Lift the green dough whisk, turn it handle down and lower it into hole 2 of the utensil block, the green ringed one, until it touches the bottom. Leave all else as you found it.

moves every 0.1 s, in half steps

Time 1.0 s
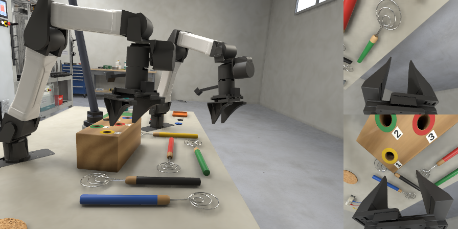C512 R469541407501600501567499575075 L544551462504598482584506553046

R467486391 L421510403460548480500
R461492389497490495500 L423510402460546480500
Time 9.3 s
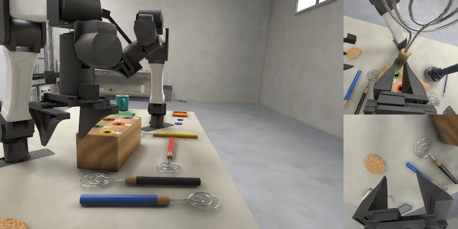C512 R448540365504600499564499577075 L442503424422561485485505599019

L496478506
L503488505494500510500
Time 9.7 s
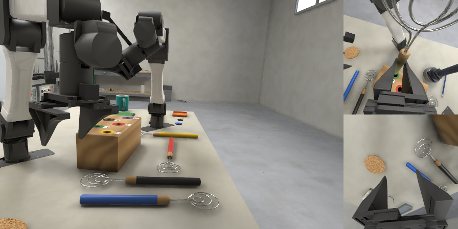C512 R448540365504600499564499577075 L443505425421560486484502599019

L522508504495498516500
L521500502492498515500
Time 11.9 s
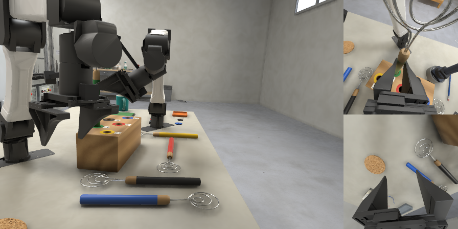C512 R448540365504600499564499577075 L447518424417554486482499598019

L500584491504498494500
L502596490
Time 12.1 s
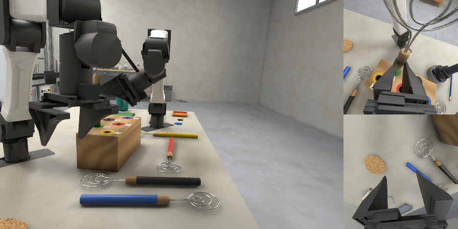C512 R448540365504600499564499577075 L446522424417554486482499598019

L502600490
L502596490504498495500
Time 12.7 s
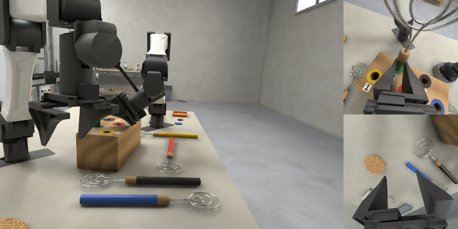C512 R448540365504600499564499577075 L446535424417554486482498598019

L501570497
L503572496
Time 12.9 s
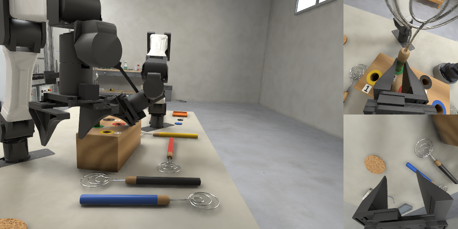C512 R448540365504600499564499577075 L446535423415551486482499598019

L504572498
hold
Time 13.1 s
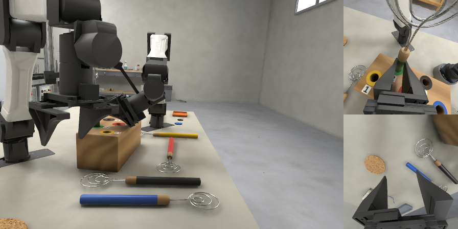C512 R448540365504600499564499577075 L446536423415550485482499598019

hold
L500536500504500491500
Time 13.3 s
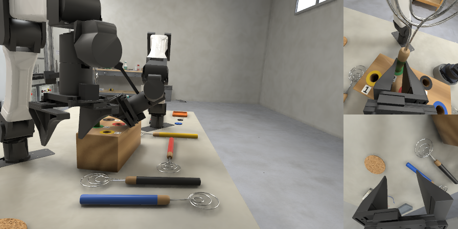C512 R448540365504600499564499577075 L446536423414549485482499598019

L499506503501500497537
L499500503
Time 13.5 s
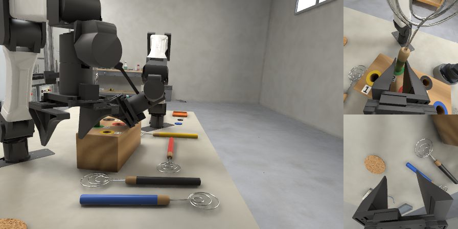C512 R448540365504600499564499577075 L446536423415550485482499598034

hold
hold
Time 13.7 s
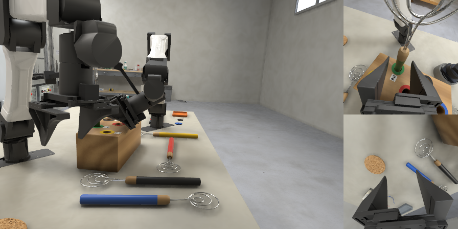C512 R448540365504600499564499577075 L446536423415550485482499598056

L499496503
L512490505
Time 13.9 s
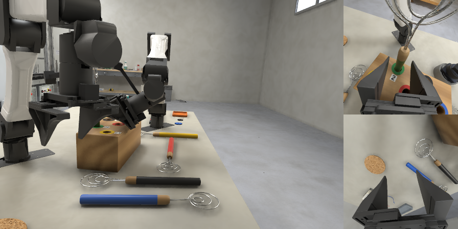C512 R448540365504600499564499577075 L446536423415550485482499598056

L531482509
L556464514
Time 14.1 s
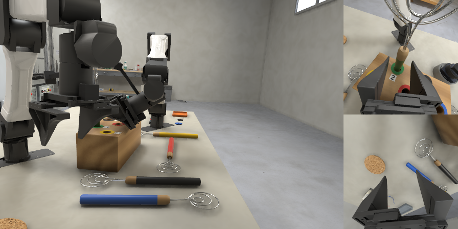C512 R448540365504600499564499577075 L447536424415550486482498598056

L582446516
L595440519
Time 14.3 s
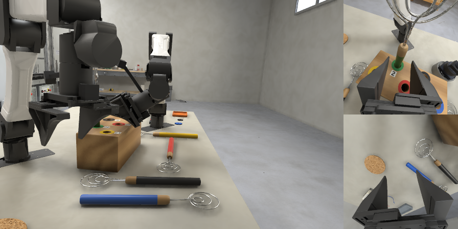C512 R448540365504600499564499577075 L451533424415551485481499598056

L586446523499502503500
L555466528
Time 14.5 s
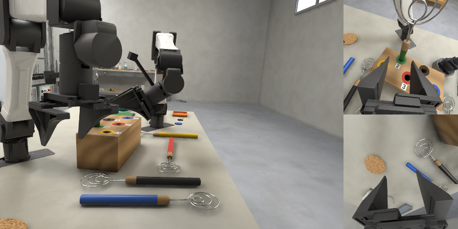C512 R448540365504600499564499577075 L458529423416551482480501598056

hold
hold
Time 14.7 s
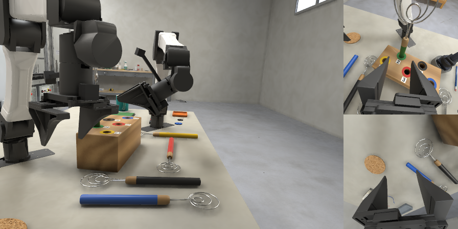C512 R448540365504600499564499577075 L463526425416551482480502598056

L498502510
hold
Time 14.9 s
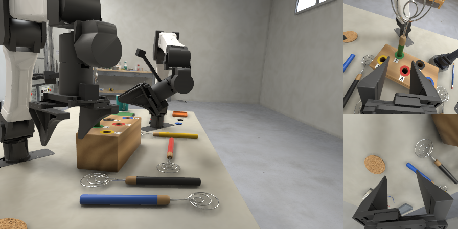C512 R448540365504600499564499577075 L463526427416551484481500598056

hold
hold
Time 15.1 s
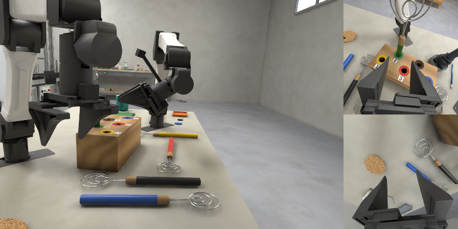C512 R448540365504600499564499577075 L463526427416551485482499598056

hold
hold
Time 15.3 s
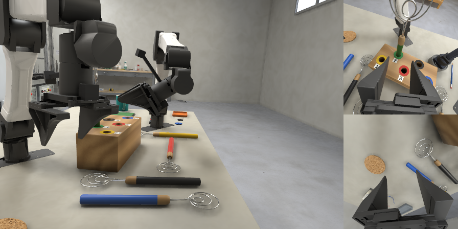C512 R448540365504600499564499577075 L463526427416551485482499598056

hold
hold
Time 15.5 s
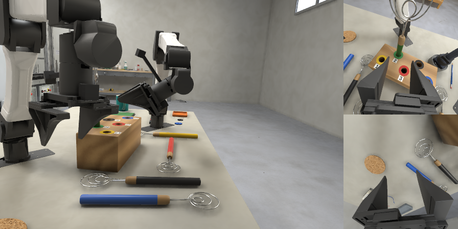C512 R448540365504600499564499577075 L463526427416551485482499598056

hold
hold
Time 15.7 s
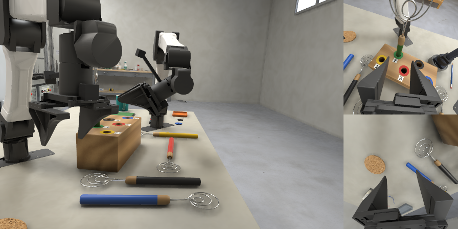C512 R448540365504600499564499577075 L463526427416551485482499598056

done
